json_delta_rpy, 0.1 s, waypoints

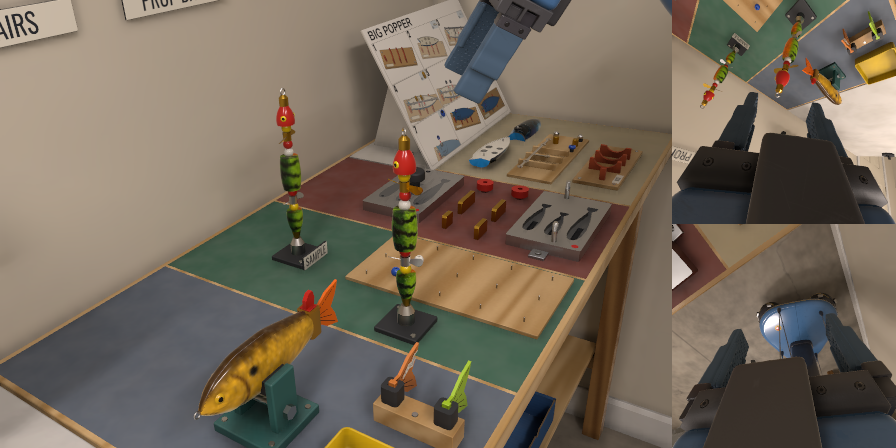R 495 32 122, 0 0 -100, 0 -100 0, 94. L 509 579 323, 37 31 -87, -79 61 -12, 60. Base. Camera 66 1063 489, 73 -51 -46, -60 -80 -6

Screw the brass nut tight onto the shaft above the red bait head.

{"right": {"position": {"x": 0.6, "y": 0.4, "z": -0.4}}, "left": {"position": {"x": 1.2, "y": 0.7, "z": -1.2}, "rotation": {"roll": -0.2, "pitch": 0.2, "yaw": 0.0}}, "base": {"forward": -0.4, "left": 0.0, "turn_left": 0.0}}
